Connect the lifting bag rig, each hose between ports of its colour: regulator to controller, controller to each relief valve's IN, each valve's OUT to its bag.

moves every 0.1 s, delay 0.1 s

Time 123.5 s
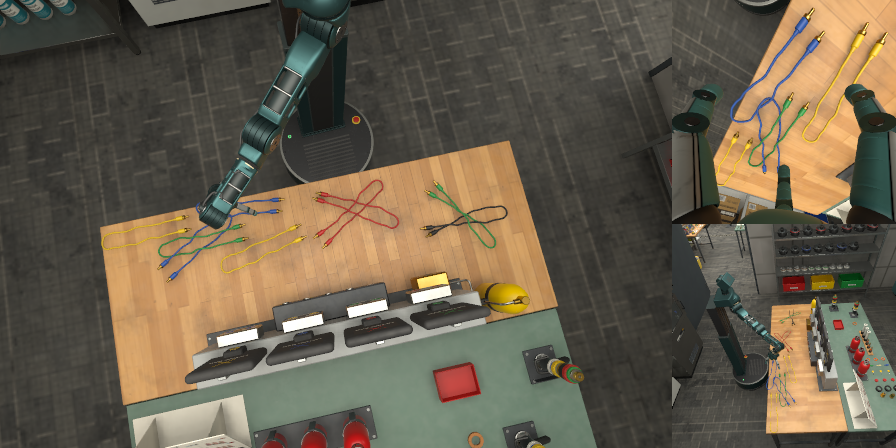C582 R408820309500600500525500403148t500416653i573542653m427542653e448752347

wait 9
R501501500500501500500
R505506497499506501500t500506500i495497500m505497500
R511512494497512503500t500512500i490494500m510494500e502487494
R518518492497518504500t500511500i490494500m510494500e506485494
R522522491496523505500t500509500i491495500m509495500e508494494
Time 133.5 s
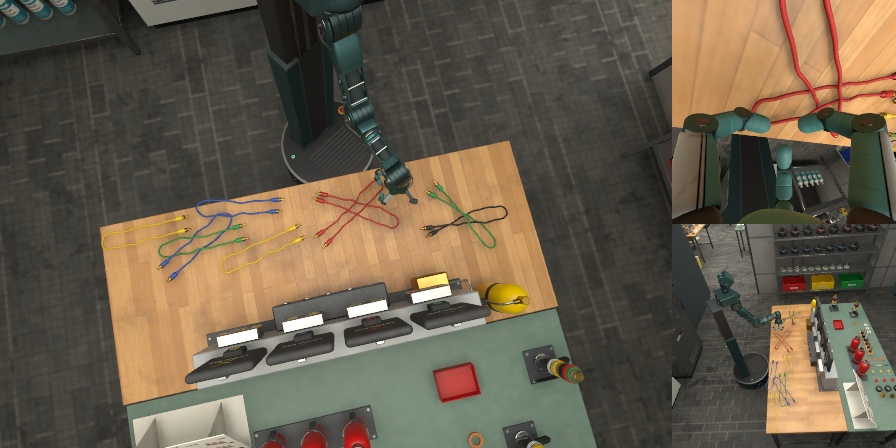C582 R545852331464593497409464481035t500474636i522513636m477513636e520807386

B552500508
B558500509
B560501510
B560501510
B555501508
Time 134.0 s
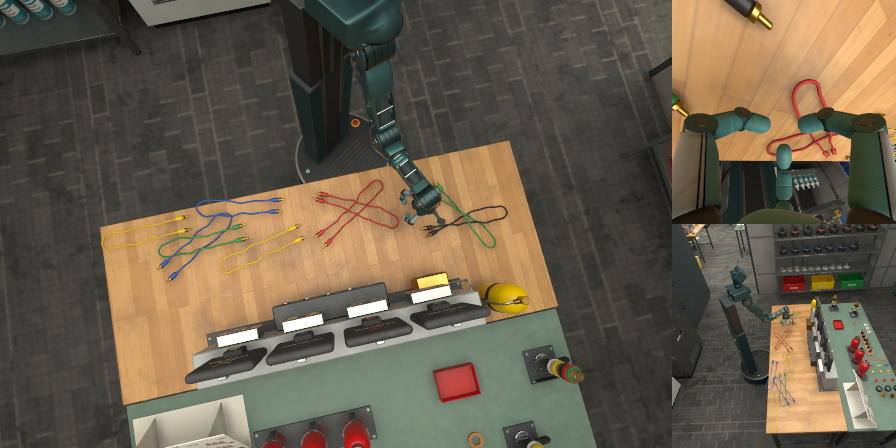C582 R571853311464593496409464478035t500474636i522513636m477513636e542807368

B547500506
B537500505
B524500504
B510500502
hold
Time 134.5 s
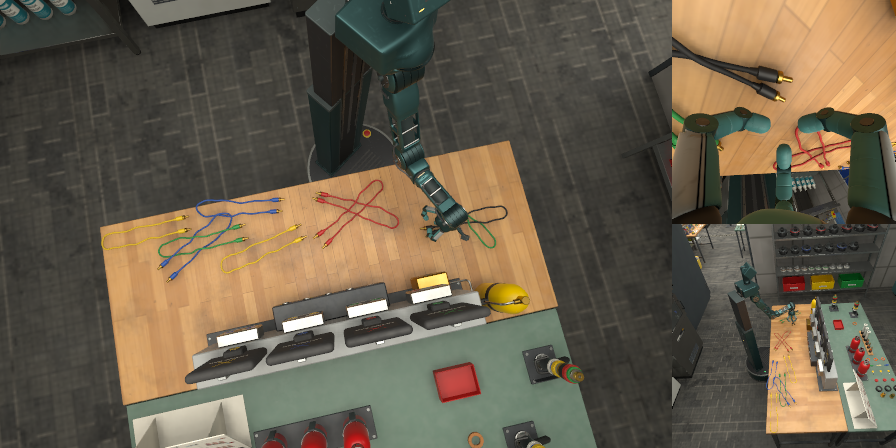C582 R588853298463593496410463476035t500474636i522513636m477513636e560807353

hold
hold
hold
hold
R502499497499506499500t500494500i505503500m495503500
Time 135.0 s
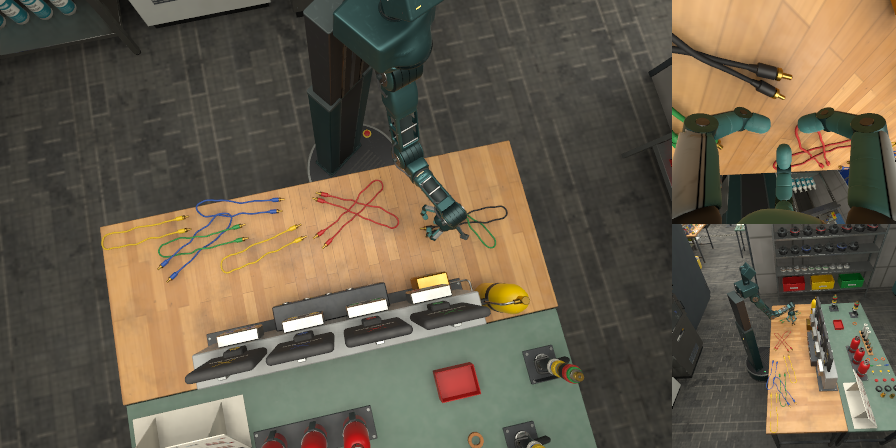C582 R587853299464593496410464477035t500474636i522513636m477513636e560807353

R502497496498511498500t500490505i510506507m490506507
R502499495497513498500t500486512i514508514m486508514
R503503495497512499500t500485515i513507514m487507514
R502504497i509505510m491505510
R502502499499502500500i504502504m496502504
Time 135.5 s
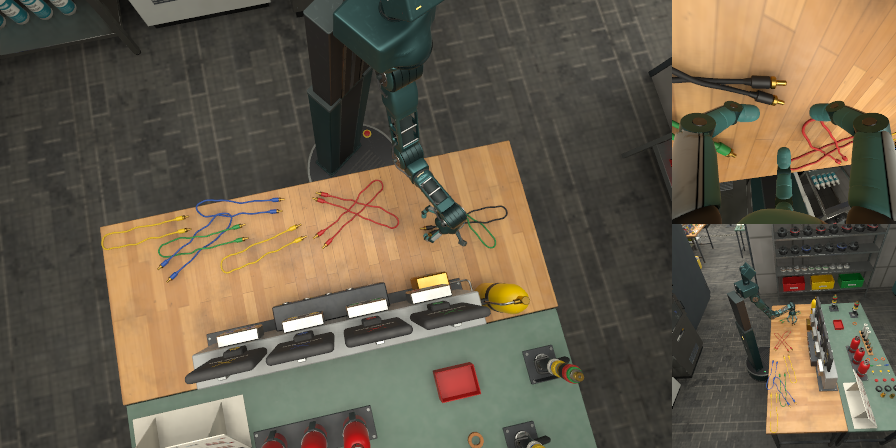C582 R589853296465594499406465495070t500457650i538522650m462522650e560807352

hold
hold
Rt500499500
hold
R501507500
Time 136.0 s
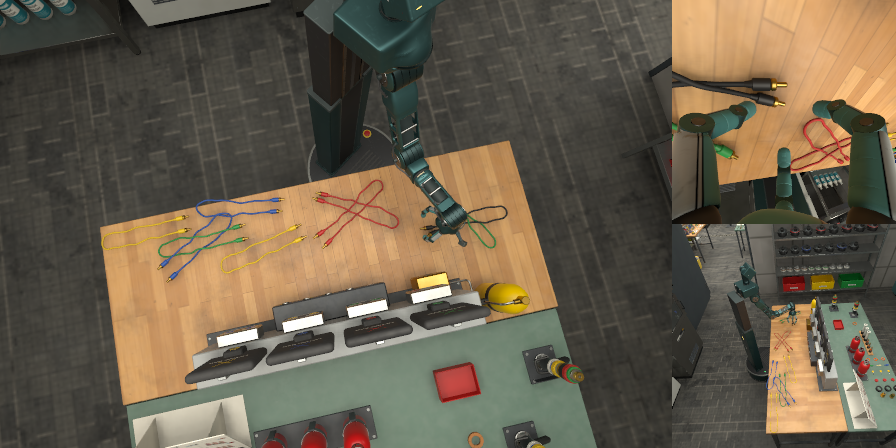C582 R589853296465594498406465496076t500454652i540523652m460523652e560807352

R504521500
R505527500
R503521500
R501513500
R500508501
